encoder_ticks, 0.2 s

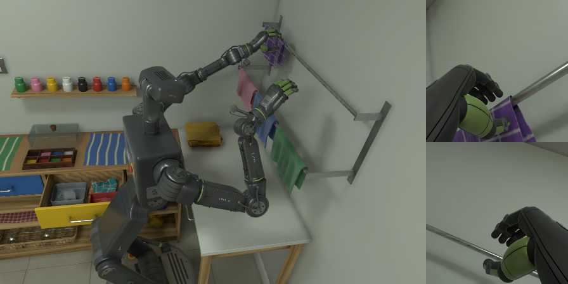R joints 69 19 -16 125 9 -65 29, 500 -139 860, 97 23 -9, 9 2 100, 35, tips 15 22 124, 21 72 125, 4 72 125, -12 72 122, -28 75 110. L joints 96 40 -55 74 13 -22 57, 702 253 887, 98 -16 -15, -15 2 -99, 33, tips 15 -23 125, 21 -70 125, 4 -71 125, -12 -72 122, -27 -73 109. Torso joints 469. Base. Camera -199 -962 1383, 36 71 -60, 92 -39 10
2838,2270,1860,3471,2150,1310,2377,35,15,22,124,21,72,125,4,72,125,-12,72,122,-28,75,110,3139,2500,1427,2890,2191,1794,2691,33,15,-23,125,21,-70,125,4,-71,125,-12,-72,122,-27,-73,109,469,0,0,2048

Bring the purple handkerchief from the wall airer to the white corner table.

2836,2270,1860,3472,2150,1311,2377,36,15,22,124,21,72,125,4,71,125,-12,72,122,-28,74,109,3137,2491,1427,2876,2181,1802,2697,32,15,-24,124,21,-71,126,4,-70,125,-12,-71,122,-27,-73,109,470,0,0,2048
